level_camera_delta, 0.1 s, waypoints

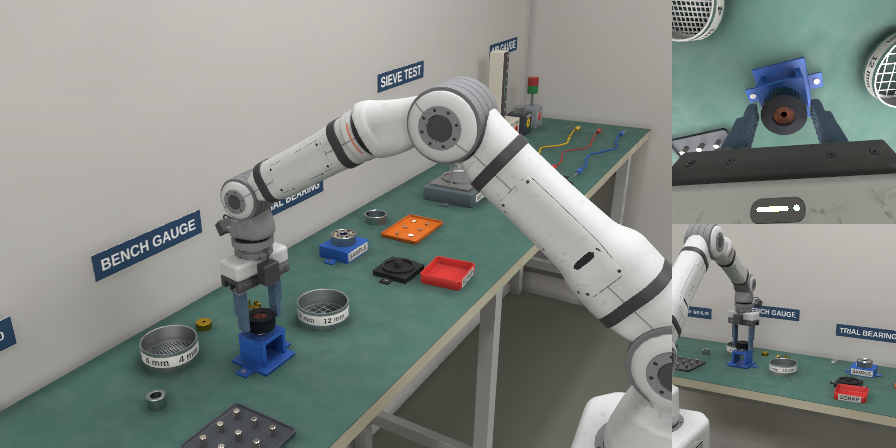R -152 587 1022, 0 100 0, 69 0 72, 59. Camera 675, -1 38 92, 100 3 0

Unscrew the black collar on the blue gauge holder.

R501502499500593500500
